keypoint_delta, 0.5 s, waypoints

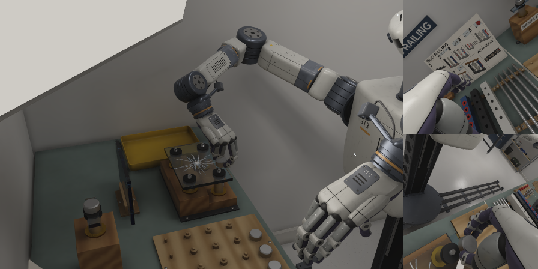R 60 635 960, 0 100 1, 75 1 -66, 26, tips 15 26 124, 24 66 125, 6 68 125, -10 43 56, -22 42 51. L 209 459 470, 0 100 0, 96 0 30, 96, tips 15 12 123, 21 -106 124, 4 -106 125, -13 -107 122, -28 -104 102. Base. Camera 1596, 0 50 87, 100 0 0

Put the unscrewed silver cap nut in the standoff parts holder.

R505499494540500499460499497t502516496i499494499m500491497r500500500l501499500 L500500500 B500500500
